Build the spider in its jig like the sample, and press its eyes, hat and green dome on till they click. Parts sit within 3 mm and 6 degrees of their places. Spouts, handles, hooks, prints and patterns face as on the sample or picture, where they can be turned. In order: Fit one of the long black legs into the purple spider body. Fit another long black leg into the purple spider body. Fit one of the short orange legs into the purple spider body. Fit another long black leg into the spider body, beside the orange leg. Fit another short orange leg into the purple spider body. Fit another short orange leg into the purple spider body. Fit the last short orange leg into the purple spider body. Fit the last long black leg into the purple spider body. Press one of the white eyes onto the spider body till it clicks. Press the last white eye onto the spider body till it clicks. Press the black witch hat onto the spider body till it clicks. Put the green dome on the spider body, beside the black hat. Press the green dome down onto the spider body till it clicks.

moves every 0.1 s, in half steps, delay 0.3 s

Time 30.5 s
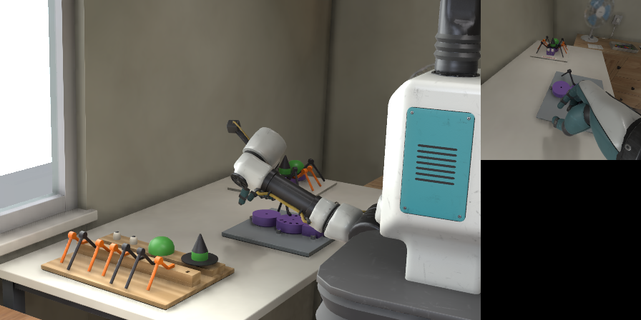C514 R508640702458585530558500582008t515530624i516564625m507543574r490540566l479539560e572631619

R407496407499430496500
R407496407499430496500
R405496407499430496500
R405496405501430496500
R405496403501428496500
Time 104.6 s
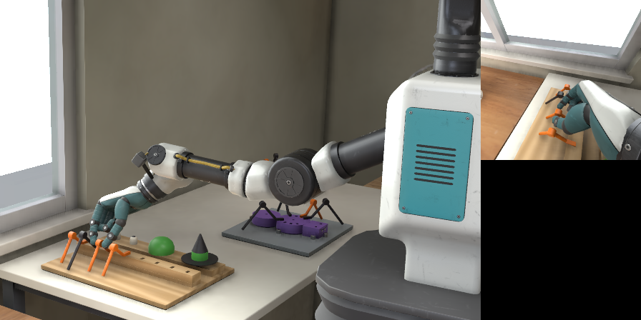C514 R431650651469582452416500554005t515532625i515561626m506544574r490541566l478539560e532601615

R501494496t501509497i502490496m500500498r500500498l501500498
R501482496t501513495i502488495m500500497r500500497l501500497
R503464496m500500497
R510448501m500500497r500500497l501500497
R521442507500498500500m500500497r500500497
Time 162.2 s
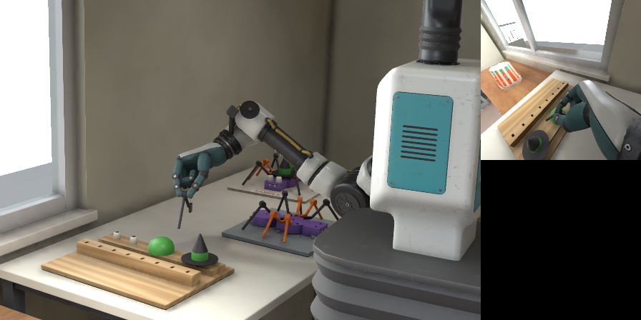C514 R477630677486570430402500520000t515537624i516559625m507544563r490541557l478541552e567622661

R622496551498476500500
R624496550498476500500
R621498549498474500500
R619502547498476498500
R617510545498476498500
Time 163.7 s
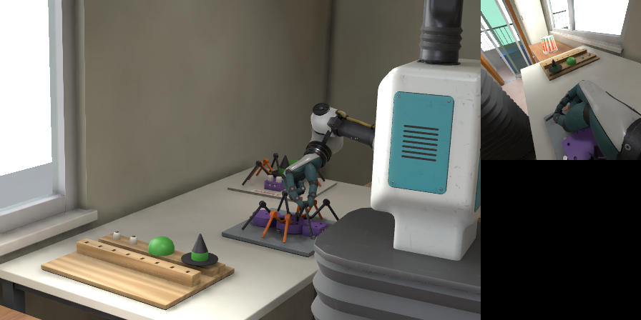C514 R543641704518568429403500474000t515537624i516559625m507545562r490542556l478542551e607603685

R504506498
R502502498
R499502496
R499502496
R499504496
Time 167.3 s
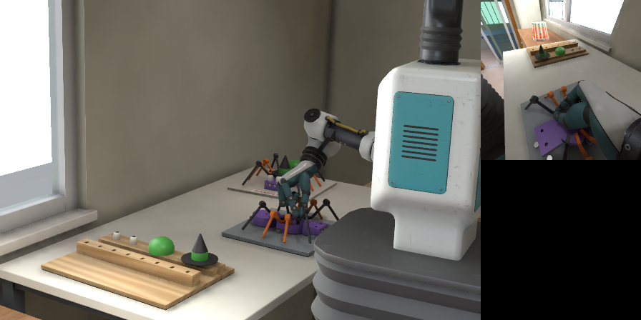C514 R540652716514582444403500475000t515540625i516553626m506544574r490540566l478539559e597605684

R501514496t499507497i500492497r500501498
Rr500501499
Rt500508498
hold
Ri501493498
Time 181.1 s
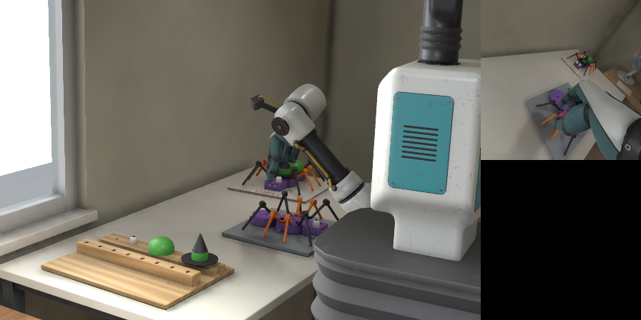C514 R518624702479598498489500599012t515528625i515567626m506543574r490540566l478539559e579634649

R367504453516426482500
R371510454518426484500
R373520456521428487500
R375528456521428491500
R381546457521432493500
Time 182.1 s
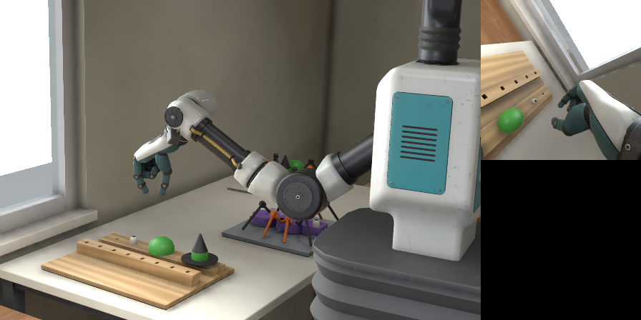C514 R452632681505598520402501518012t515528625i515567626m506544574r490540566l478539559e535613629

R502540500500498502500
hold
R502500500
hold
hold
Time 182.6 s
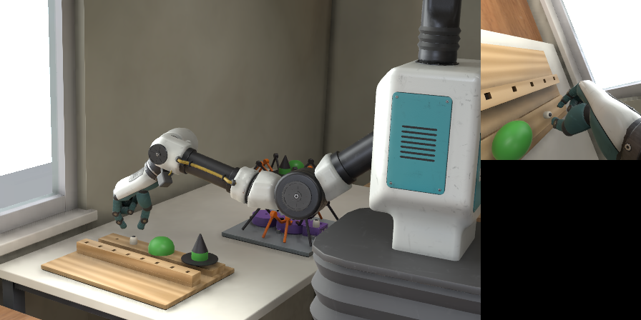C514 R444650678500597526400500500012t515528625i515567626m506544574r490540566l478539559e535614628

hold
hold
R504496498
R506496497
hold
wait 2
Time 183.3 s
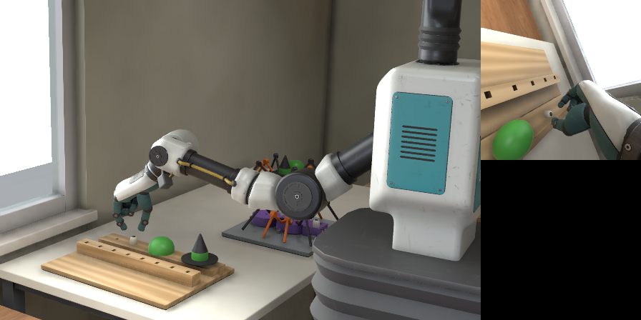C514 R444651679500597526400500501012t515528625i515567626m506544574r490540566l478539559e535614628

R500510498
R502522498
R502528498
R502524498
R502514498
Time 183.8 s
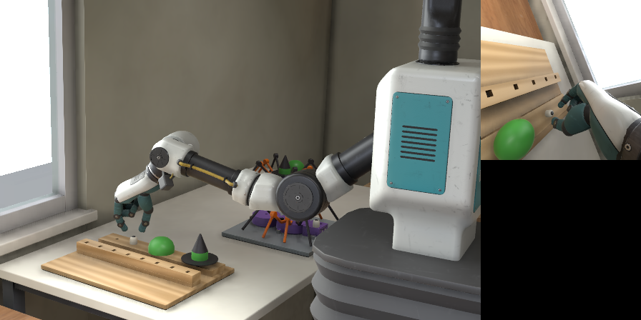C514 R444652679500597526400500501012t515528625i515567626m506544574r490540566l478539559e536614628

hold
hold
R502498498t500506500i501494500
hold
Rt500506500i501493500
Rt500506500i501493500
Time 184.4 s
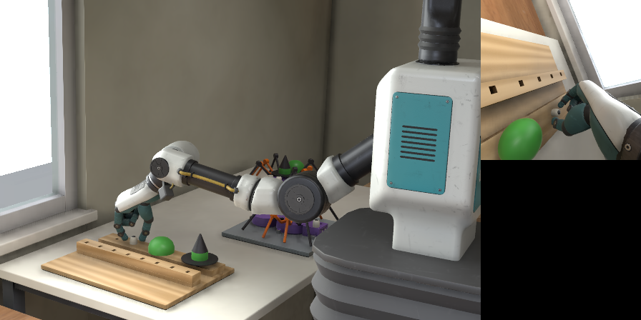C514 R444657679500597526400500501012t515528625i515567626m506544574r490540566l478539559e536615629

Rt500504499i500495499
R500496498t501508497i501492497m500500498r500500498l501500499
R500482498t501512495i502488495m500500497r500500497l501500497
R504464498m500500497
R514440502500504500500t501514496i502488496m500500497r500500497
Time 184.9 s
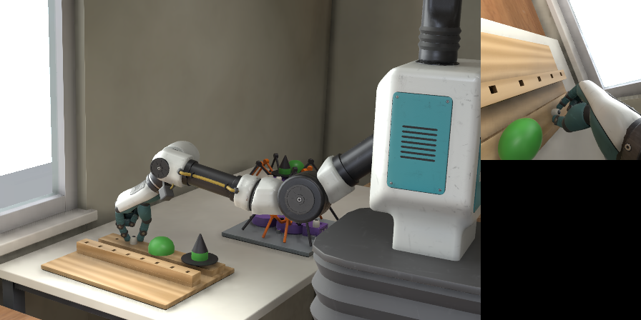C514 R445657679500597526400500501004t515533625i516561627m506544574r490540566l478539559e537615629

R531430508500510500500m500500497r500500497l501501498
R561428520500520500500t501513496m500500497l501501498
R590440529500528500500m500500497r500500497l500500498
R612456538500536498500m500500497l500500498
R620472541500540498500m500500497r500501497l500500498
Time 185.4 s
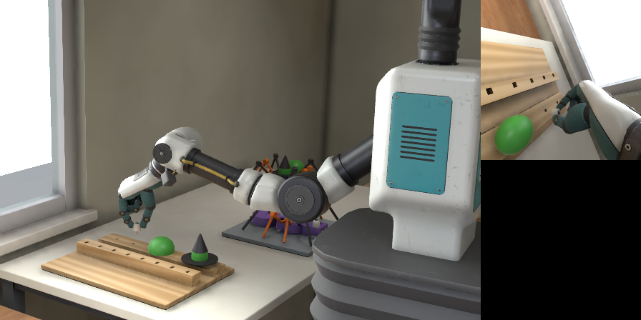C514 R447647680501597526400500504003t515534624i516560626m506544570r490540562l479540556e537616628

R620486541500540498500
R620494541500540498500m500500497r500501498l500501498
R623496543500540498500
R621498543500538498500m500501498r500501498
R623498543500540498500
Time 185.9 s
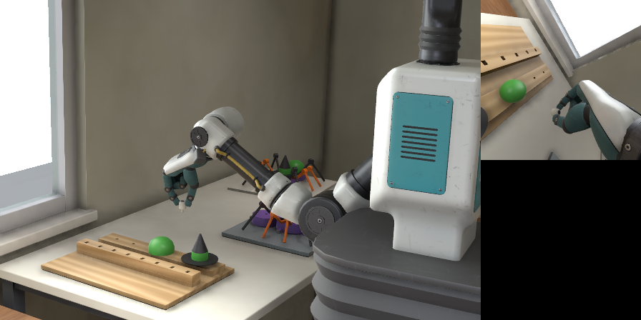C514 R474638689508597524406500533003t515534624i516560626m506544566r490541558l479540553e549626629

R621498543500540500500
R623496543500540500500t502513496m500500499r499502499l500501500
R623496543500538498500
R620496541500538498500
R621498543500540498500
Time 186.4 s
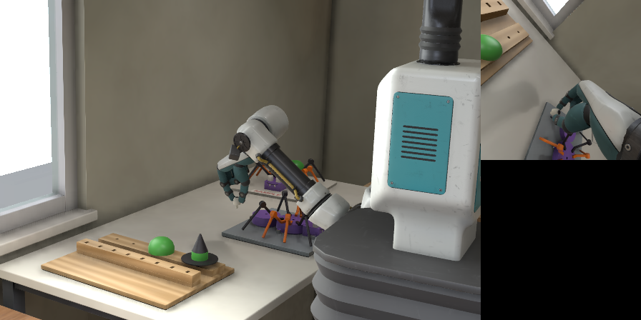C514 R505638700516597519423500563003t515534624i516560626m506545563r490542556l478541551e569635638

R616504539500538498500
R614512540500538498500
R599526533500532500500
R580540528500526500500
R550546516500518500500
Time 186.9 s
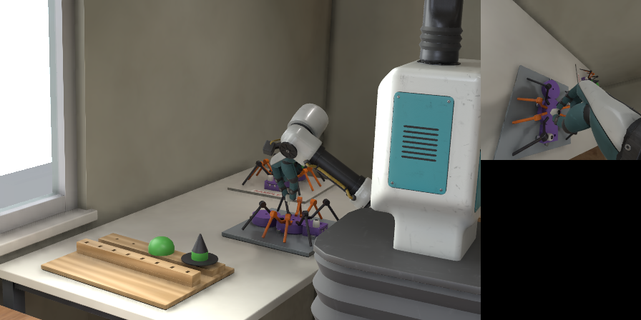C514 R536638711522597513448500586003t516534624i516560626m506545562r490543556l478542551e601632656

R523542507
R502526500
hold
hold
hold
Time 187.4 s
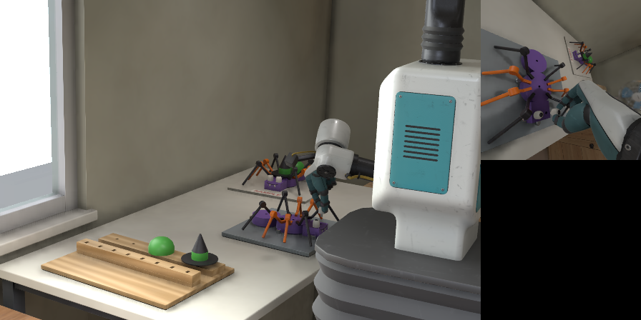C514 R554648718524597508466501594003t516534624i516560626m506545562r490543556l478542551e626619666

hold
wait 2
R496496499
hold
R496498499
hold
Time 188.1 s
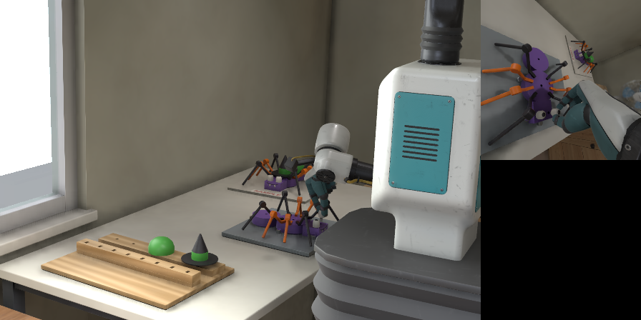C514 R554650718524597508466500594003t516534624i516560626m506545562r490543556l478542551e626620665

hold
hold
R500504498502500498500
R499510496504500498500
R498510496
R498508498
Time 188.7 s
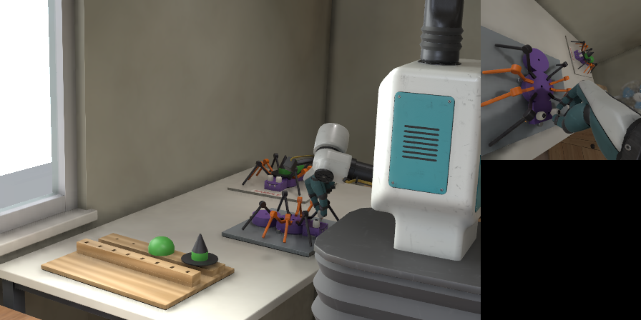C514 R554650718524597508466500594003t516534624i516560626m506545562r490543556l478542551e625621664

R498508500
R500508498
hold
hold
R498498498
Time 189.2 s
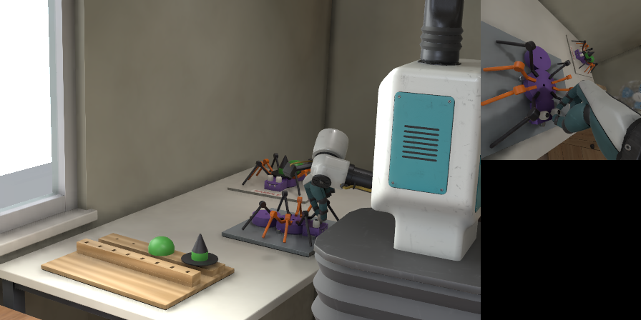C514 R554653718525596510466499594003t516534624i516560626m506545562r490543556l478542551e624624661

hold
hold
Rt503522492i503479492m500500501r500499501l501499501
R498500498t505533485i506468484m500500502
Rt505537481i507464480m500500501
R498502498r500501499l500500499
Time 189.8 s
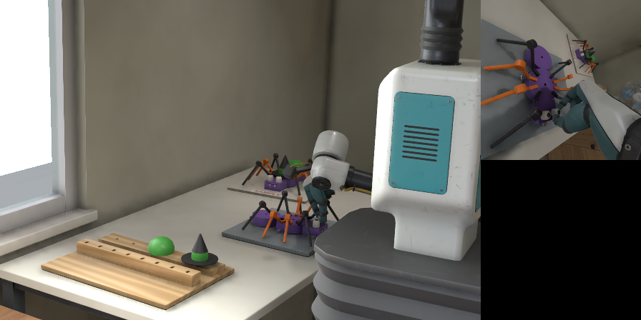C514 R554654718525596510466499594003t516534624i516560626m506545562r490543556l478542551e624624661

R500504498m500500499
R500510498l500501499
R500516500
R502520500
R502524500
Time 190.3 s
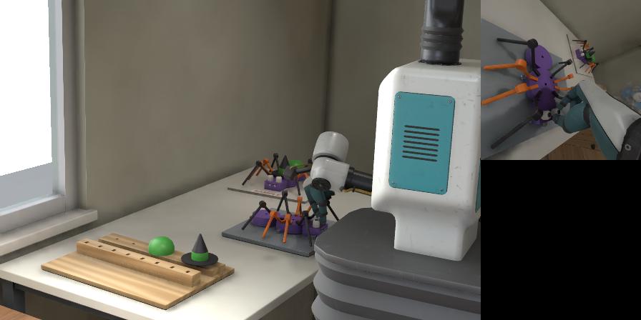C514 R554654718525596510466499594001t516535624i516559625m506545563r490543556l478541551e623625660

R504526501
R502524502
hold
hold
R502514500t506534484i507467483
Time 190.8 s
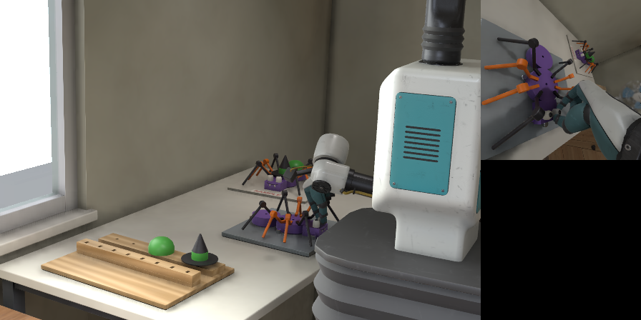C514 R554655718524596511466498594002t514535624i516559625m506545563r490543556l478542551e623625659

R502504500t505528488i505473487
R500500500t504523491i504477490
R500496498t503520493i503480492
R498494496t502519494i502483494
R498492496t502517494i502484494
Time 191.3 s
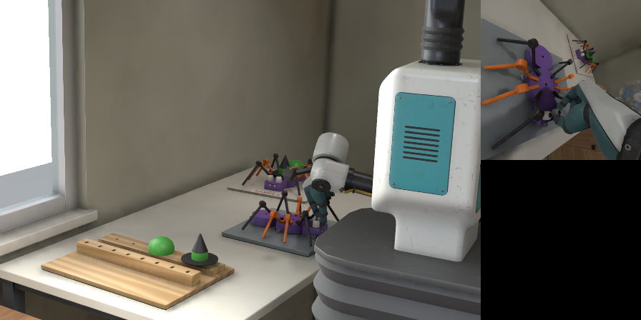C514 R554654718524596510466499594002t514534624i516559625m506545563r490543556l478542551e623625660

Rt502516495i502486495
Rt502515495
Ri501487495
Rt502514496
hold
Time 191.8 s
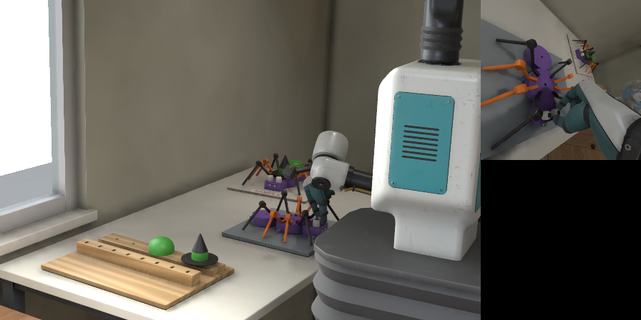C514 R554654718525596510466499594003t514534624i516559626m507545563r490543556l478542551e623624660

R500496498t501507498i501494498
R500500498t500500499i500500501
Rt500498500i500502500
R500500498t500496500i499504500
R500490498t500490500i499510499m500500502r500499502l500499501
R498472498t501485500i500517499m500497504r500500504l501497503
R489452489500496502500t501488500i500513500m500500505r500499505l500499504
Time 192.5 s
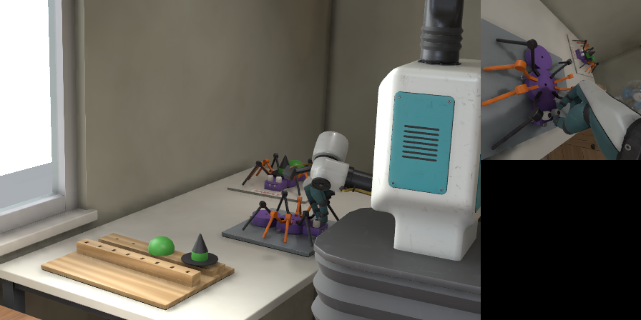C514 R554654718525596510466499594005t514532624i516561626m507545563r490543556l478542551e623625660

R473436475499492506500i500506500m500500506r500497505l500499503
R449440452494484513500m500500506r500497504l501499505
R427454433490474519500m500500506r500499504
R413474419487468522500l501499504
R406488413485466524500r500500502
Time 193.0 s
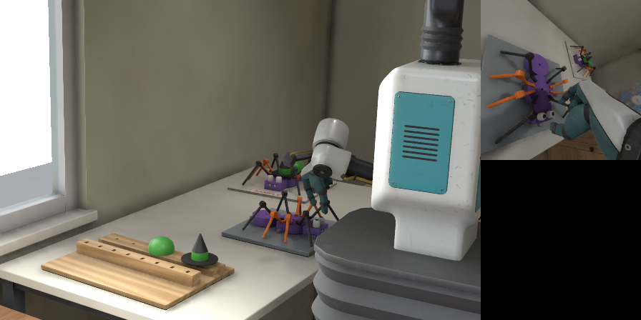C514 R551644715521597510462499593027t515518624i515576625m507544569r490541562l478540555e623622664

R404496414485466524500
R406498415483466522500r500500501
R406498415482466520500
R407498417480466519500
R404498416478466519500
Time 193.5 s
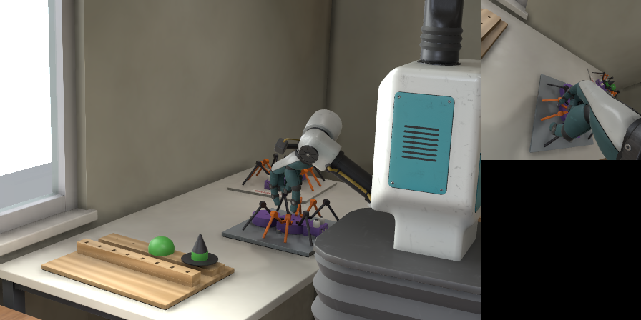C514 R528640694500600501438499579028t515517624i515576625m507544574r490540565l479539559e607634651

R405498418478466519500
R407500417478466517500
R407500417476466515500
R411508423477470513500
R420522430479472511500
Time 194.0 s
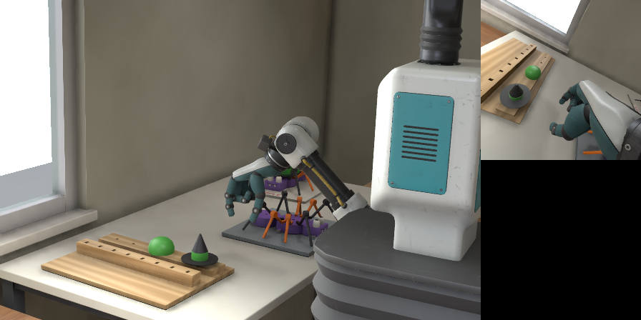C514 R503640673487597481418500557028t515517624i515576625m507544574r490540566l479539559e585640633

R443534449485480506500
R470538472490488503500
R491530489
R499516496
hold
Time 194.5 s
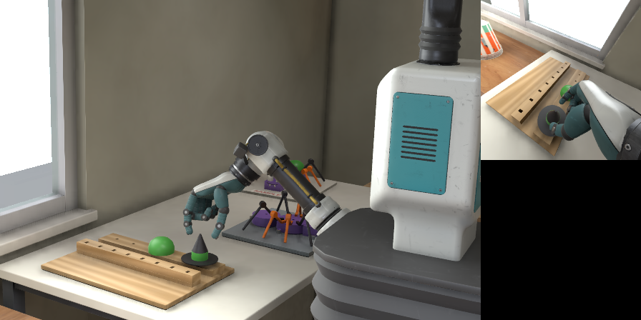C514 R484646655486591461407500536028t515517624i515576625m507544574r490540566l479539559e570638624

hold
hold
hold
hold
R504498499
hold
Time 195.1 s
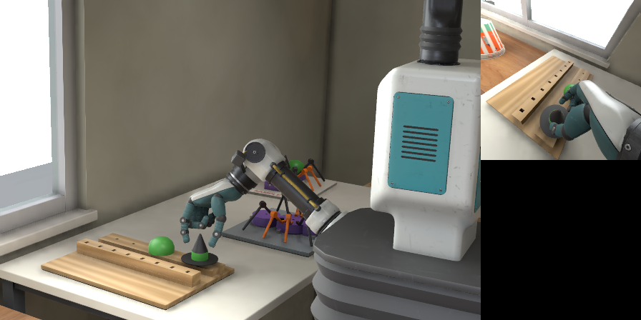C514 R483649655486591461406500535028t515517624i515576625m507544574r490540566l479539559e571639623

hold
hold
R499510496
R499524496
R501530496
R501528496
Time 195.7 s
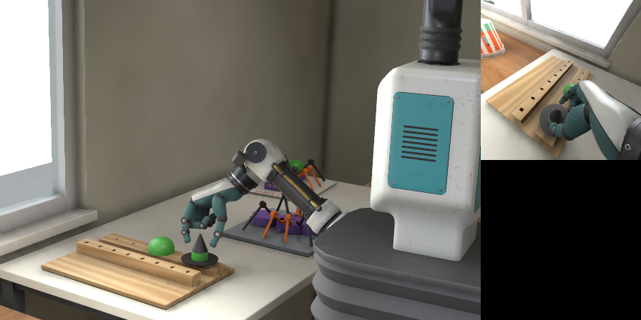C514 R483649655485591461406500535028t515517624i515576625m507544574r490540566l479539559e572639623

R500516498
hold
hold
hold
R502498498t500505500i500495500
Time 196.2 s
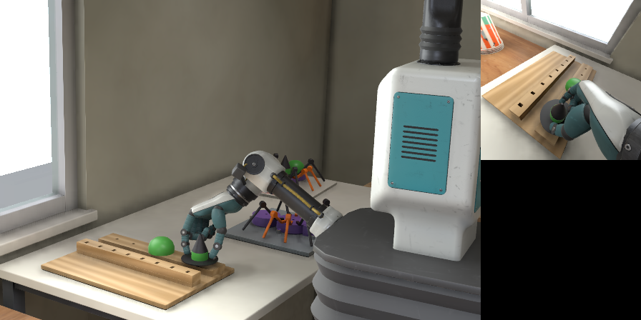C514 R483656655485591461406500535028t515517624i515576625m507544574r490540566l479539559e574640622

hold
Rt500505500i500495500
R499498496t500505500i500495500
Rt500504500i500495500
Rt500501500i500498500
Rt501505499i501495499m500500499r500500499l500501499
R500496498t501509498i501490498m500500497r500500497l500500498
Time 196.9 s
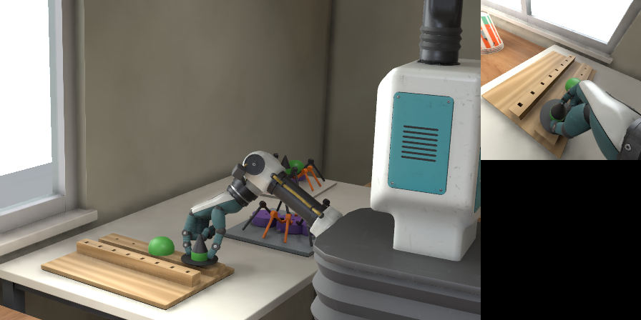C514 R483656655485591461406500535020t515522625i515571626m507544574r490540566l479539559e574640622

R500482498t501512497i502488497l501500497
R502464500i501489497m500500497r500500497l501500497
R507444507500506500500t501512497i502487497m500500497r500500497
R516432518500514500500i501488497m500500497r500500497l501500498
R538430541500532500500m500500497r500500497l500500498
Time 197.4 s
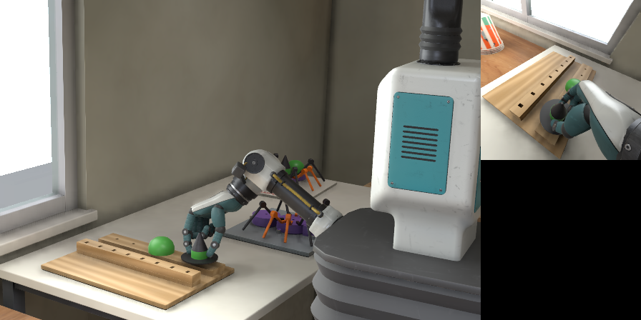C514 R483654654486591460406500535018t515524624i515569625m507544571r490540563l479539557e573640622

R561436567500552500500
R578454585500564500500m500500497r500501497l500500498
R583468592500570500500
R583484592500572500500
R581492592500574500500m500501497r500501498l500501499
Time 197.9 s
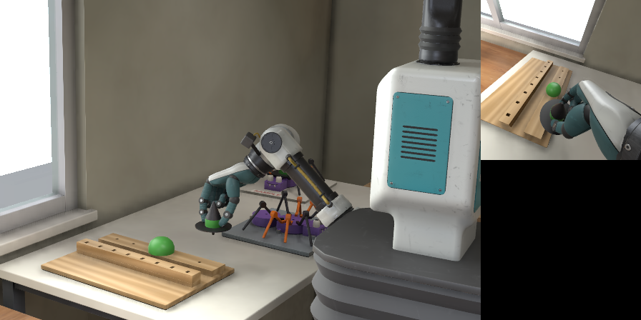C514 R492639666475591466419500559018t515524624i515569625m507544567r490540559l479539554e576640628

R581496594500574500500
R581498594500574500500
R581498594500574500500r499501499l500501499
R581500596500576500500
R579506595500574500500
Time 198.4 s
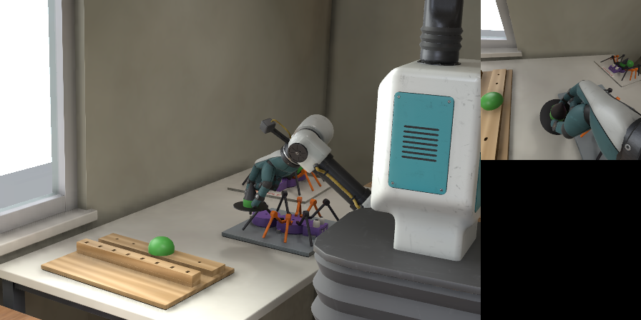C514 R513636691459590487470500595018t515524624i515569625m507545563r490541557l479540552e597639641

R574516591500572498500
R565532578500562498500
R552544562500550500500
R533550536500532500500
R514542516500516498500
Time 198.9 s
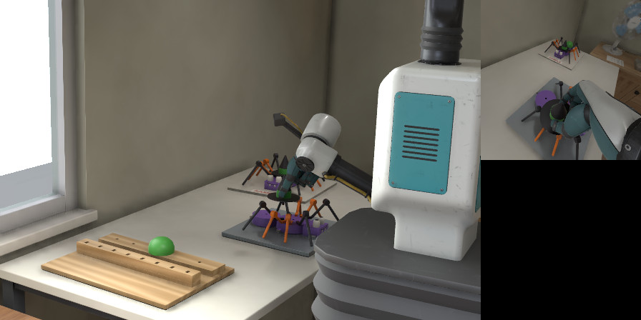C514 R533638716459590513533501595018t515524624i515569625m507545563r490542556l478541551e610632655

R502524502
R498508498
hold
hold
R500496498
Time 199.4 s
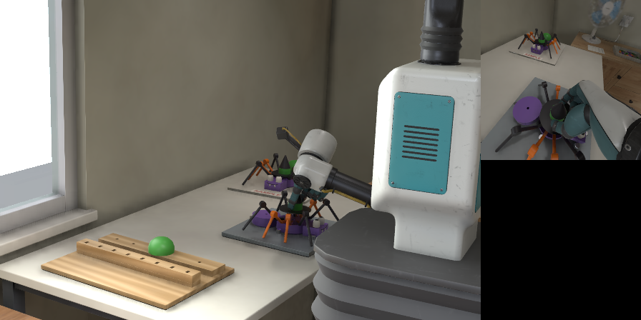C514 R539648723462590521551501586018t515524624i515569625m507545563r490542556l478541551e611631655

R500498498
R498504498500500498500
R496508499t500512497r500501500l500501500
R496508499
R498506500
R500506500
R500506498
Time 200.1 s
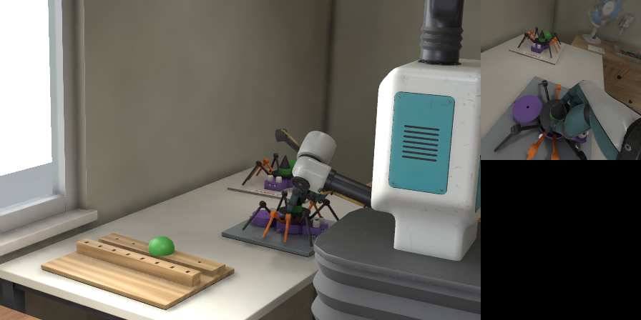C514 R538649723463591520550501586018t515524624i515569625m507545563r490542556l478541551e610632654

hold
hold
R500496498
hold
Rt501515497i502485496
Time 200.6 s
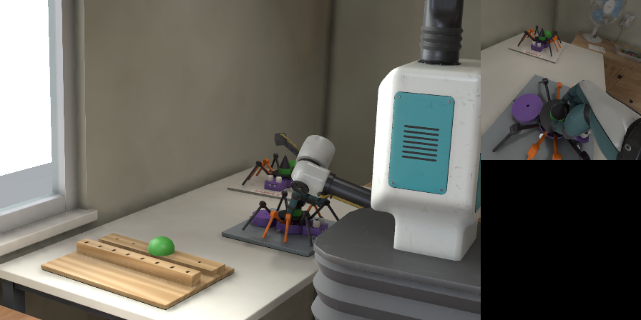C514 R538651723463591521551501586018t514524624i515569625m507545563r490543556l478542551e610633653

R500498498t502524493i504476492m500500501
R500500498t503529491i505472490
R500502498
R498504498
R498506498m500500499
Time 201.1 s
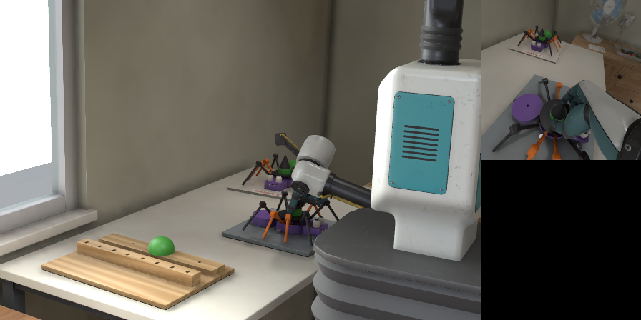C514 R538651723463591521551501586018t515524624i515569625m507545563r490543556l478542551e610633653

R498508500
R498512500
R496514501t506529491
R496516501
R494518503
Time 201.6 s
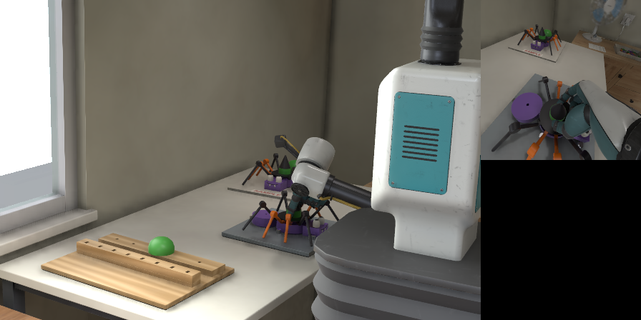C514 R538653723463591521551501586017t513524624i519568625m507545563r490543556l478542551e610633653

hold
Rt504529491
hold
hold
R496510501t504524493i500477492
